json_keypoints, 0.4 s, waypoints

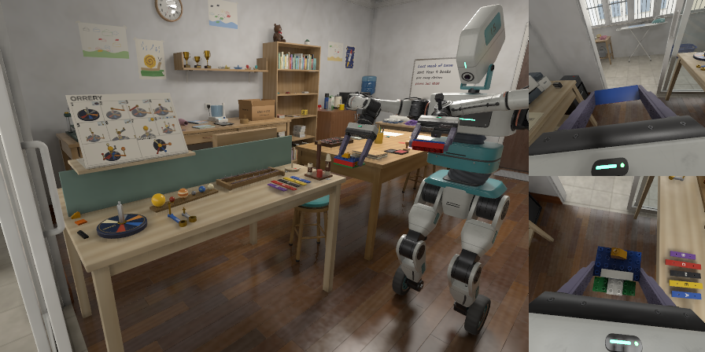R 572 -263 190, 50 0 -87, 0 -100 0, 95. L 582 50 312, 90 21 -38, 23 -97 0, 95. Base. Camera 1651 468 517, -61 -74 -30, -77 64 0
{"right": {"points": [512.1, -262.3, 294.2, 572.0, -205.0, 190.1, 572.6, -320.1, 190.6]}, "left": {"points": [473.9, 25.1, 357.2, 595.0, -5.8, 311.6, 569.0, 106.3, 311.6]}, "base": [0.0, 0.0, 0.000]}

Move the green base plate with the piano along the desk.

{"right": {"points": [511.9, -262.3, 294.3, 571.9, -210.0, 190.3, 572.4, -315.1, 190.8]}, "left": {"points": [473.6, 25.1, 357.3, 593.7, -0.9, 311.8, 569.9, 101.4, 311.8]}, "base": [130.9, 0.0, -0.001]}
